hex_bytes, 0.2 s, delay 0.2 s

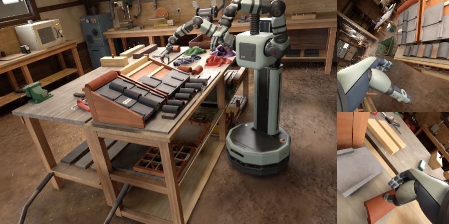R -102 617 2169, 11 98 -18, -94 16 30, 23, tips 13 21 104, 17 57 105, 4 57 105, -10 58 102. L 237 369 1490, 0 100 0, 82 0 57, 81, tips 13 10 103, 18 -89 104, 3 -89 105, -11 -90 102. Base. Camera 1516, -6 44 89, 99 14 0

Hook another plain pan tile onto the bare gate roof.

86A7FB8047AA83EAAFB3A7F87B1817802840805800823804800800800800800800800800800000800800800800800800800800800800800800800800800
